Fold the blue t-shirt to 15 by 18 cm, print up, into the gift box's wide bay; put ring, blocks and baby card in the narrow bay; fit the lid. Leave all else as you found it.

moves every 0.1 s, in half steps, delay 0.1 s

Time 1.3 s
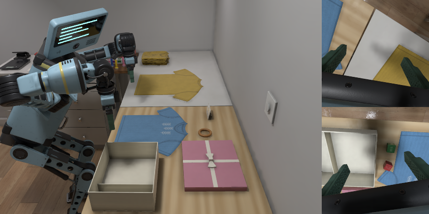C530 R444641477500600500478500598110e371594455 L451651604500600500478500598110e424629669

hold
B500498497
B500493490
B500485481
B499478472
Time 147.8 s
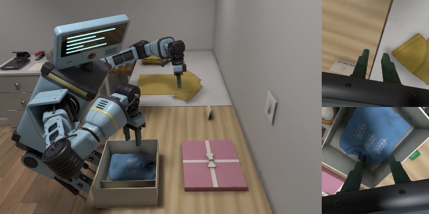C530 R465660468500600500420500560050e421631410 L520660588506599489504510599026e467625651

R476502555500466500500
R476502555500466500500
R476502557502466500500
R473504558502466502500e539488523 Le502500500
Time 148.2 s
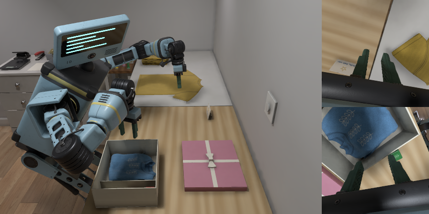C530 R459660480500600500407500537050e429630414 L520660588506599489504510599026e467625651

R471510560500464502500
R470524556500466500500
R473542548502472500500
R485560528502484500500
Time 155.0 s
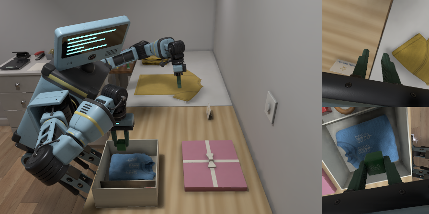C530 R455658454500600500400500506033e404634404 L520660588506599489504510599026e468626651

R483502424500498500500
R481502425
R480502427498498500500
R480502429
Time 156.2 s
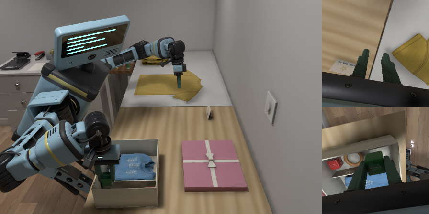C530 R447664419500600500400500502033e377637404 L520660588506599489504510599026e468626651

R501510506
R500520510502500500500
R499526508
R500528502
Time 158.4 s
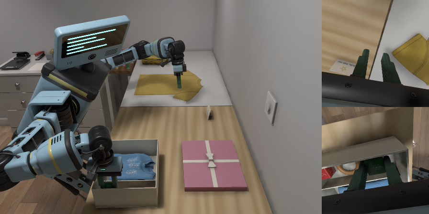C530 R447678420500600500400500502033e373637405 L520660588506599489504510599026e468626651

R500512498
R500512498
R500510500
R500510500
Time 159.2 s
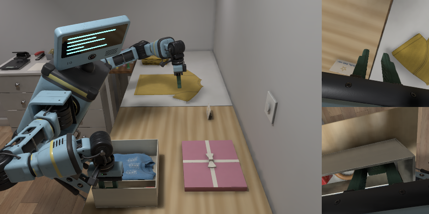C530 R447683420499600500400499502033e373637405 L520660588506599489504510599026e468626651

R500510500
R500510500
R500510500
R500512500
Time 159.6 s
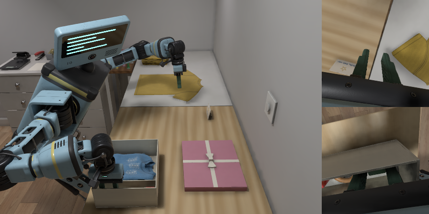C530 R447685420499600500400499502033e372637405 L520660588506599489504510599026e468626651

R500512500
R500512500
R500508500
R500500500
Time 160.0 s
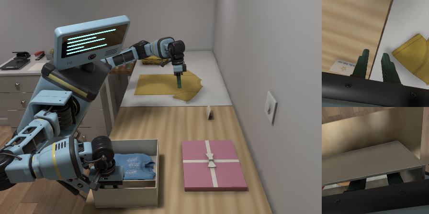C530 R447687420500600500400500502033e372636405 L520660589506599489504510599026e468626651

hold
hold
hold
hold
hold
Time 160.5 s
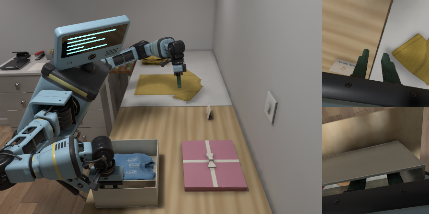C530 R447687420499600500400499502033e372636405 L520660589506599489504510599026e468626651

R500500500500500500514
R500500500500500500507
hold
R500500500500500500496
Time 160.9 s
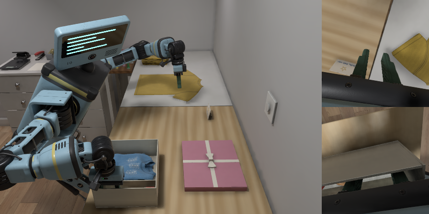C530 R447687420499600500400499502040e372636405 L520660588506599489504510599026e468626651

hold
hold
hold
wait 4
R500488500
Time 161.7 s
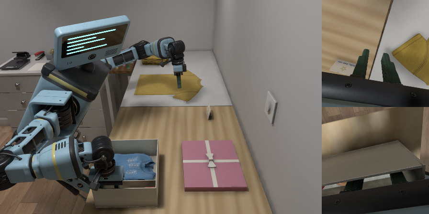C530 R447687420499600500400499502042e372636405 L520660588506599489504510599026e468626651

R500472500
R500458500498500500497
R500450500
R500444500
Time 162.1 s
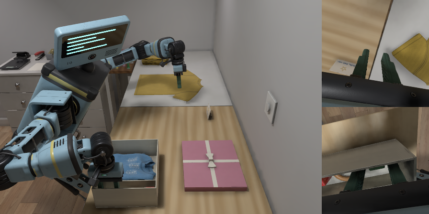C530 R447680420500600499400500502039e373636405 L520660588506599489504510599026e468626651

R500442500
R502444502
R504448503
R505456505
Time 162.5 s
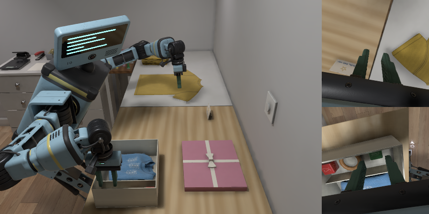C530 R447668420500600499400500502039e376636404 L520660588506599489504510599026e468626651

R509464508
R518470515500502500500
R529472521500506498500
R538474527500506500500
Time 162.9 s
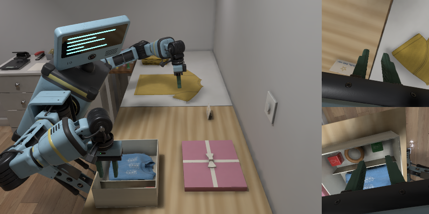C530 R450660422500600499400500503039e384635403 L520660588506599489504510599026e468626651

R543478532500506500500
R552484538500508500500
R554488540500510500500
R547492535500508500500e558492506 Le502500500
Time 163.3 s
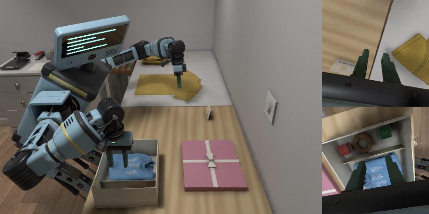C530 R460656430500600499400500509039e399635404 L520660588506599490504510599026e468626651

R534496526500506500500
R518500513
hold
hold
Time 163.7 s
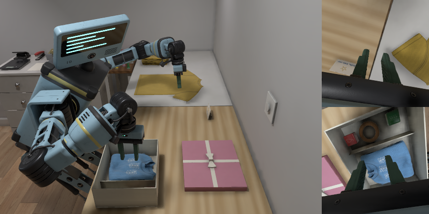C530 R466655435500600499401500513039e404634405 L520660588506599489504510599026e468626651

hold
B500500504
B500500517
B500500535
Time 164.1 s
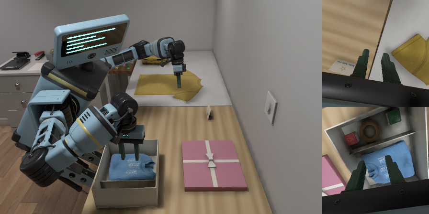C530 R468655436500600499401500511039e407634405 L519660591506599490502510599026e466626653

B500500551
B500500560
B500500564
B500500561
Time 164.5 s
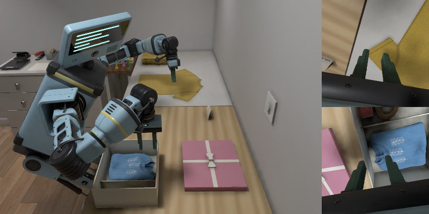C530 R486655455500600499400500494039e431634414 L510660616508599491485510598026e447626667

B500500553
B500500539
B500500522
hold
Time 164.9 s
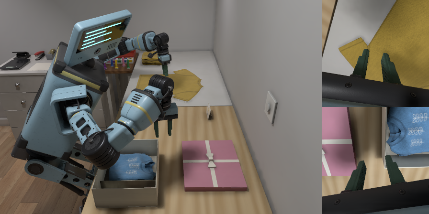C530 R497655470500600499402500481039e448634422 L501660633509599492473511596026e432626676

hold
hold
hold
hold
R515500519502502500500
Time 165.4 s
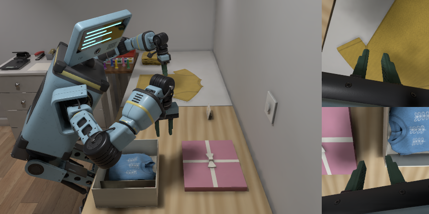C530 R497655469500600499402500482039e448634422 L501660633509599492473510596026e432626676

R531500540504506501500
R548502561508508501500
R556502573510508500500
R559500580508510499500
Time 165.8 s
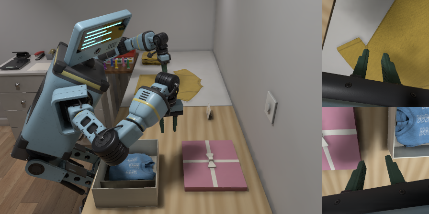C530 R505655479499600504401500486039e459634429 L501660633509599492473510596026e432626676

R559500582508510499500e560484551
R559502582508508499500e555480555
R559500580508508499500e553486558
R557502579508508499500
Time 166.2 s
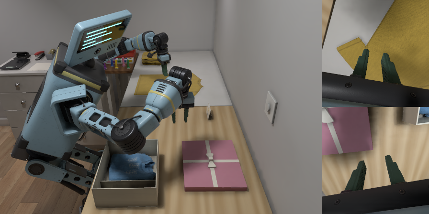C530 R517655497499600510400500493039e472632442 L501660633509599492473510596026e432626676

R555502579508508499500
R555504579506506499500
R555504579506506499500
R553504579504506499500
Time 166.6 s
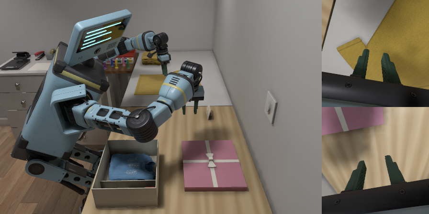C530 R529656514499599515400500498039e482631457 L501660633509599492473510596026e432626676

R553504577504504499500
R553508579504504499500
R551514578504504499500
R549524578
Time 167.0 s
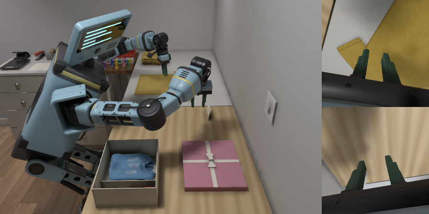C530 R541657532499598518400499502039e488630476 L501660633509599492473510596026e432626676

R549532576502502498500e513498586
R547538576502504498500e510498591
R546540573
R536534559502500498500
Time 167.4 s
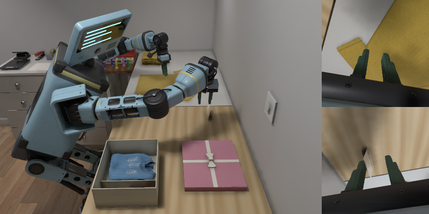C530 R551664548500598520400499504039e491630497 L501660633509599492473510596026e432626676

R525522541
R513510519
hold
R502500500
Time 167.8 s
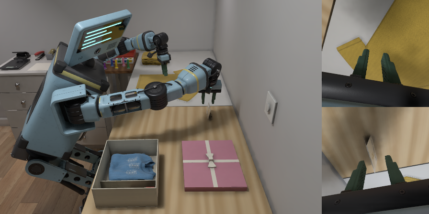C530 R555669556500598520400499504039e490630506 L501660633509599492473510596026e432626676

hold
R500500500
R500500500
R505502507500502500500
R510506514
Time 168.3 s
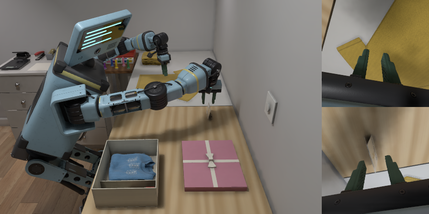C530 R556669556500598521400500504039e490630508 L501660633509599492473510596026e432626676

R515510521500502498500
R517514521500504498500e486500569
R511518518e484500568
R504522513e485502548
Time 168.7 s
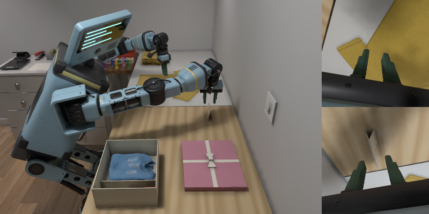C530 R558672560501598521400500506039e487630521 L501660633509599492473510596026e432627676

R503520509e492504523
R501528506
R503532505
R501534504e508520489
